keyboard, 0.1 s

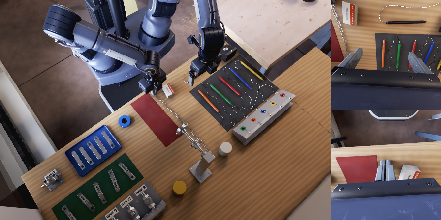R -62 986 527, 0 100 -1, 76 1 65, 1. L 143 872 540, 0 100 0, 82 0 58, 110. Camera 998, -1 91 41, 100 1 0

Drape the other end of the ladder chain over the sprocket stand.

R> r3 x1 L> a1 f1 s1 x40
